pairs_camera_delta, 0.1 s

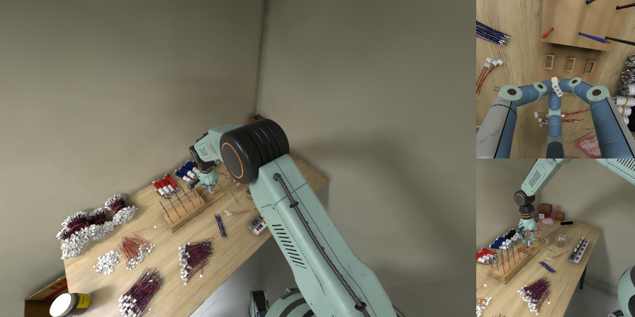R -132 139 823, 0 65 76, -32 -72 62, 8, tips 0 -12 145, 12 7 147, -10 4 145. Base. Camera 796, 0 -66 -76

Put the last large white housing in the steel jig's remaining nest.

position x=+26 y=+13 z=-13 rotation rx=-0.5 ry=-12.4 rz=-14.2 grip=-8 thumb thumb_x=+0 thumb_y=+2 thumb_z=-1 index index_x=-8 index_y=-5 index_z=-4 middle middle_x=+4 middle_y=+0 middle_z=-1 | base forward=+0 left=+0 turn_left=+0.0
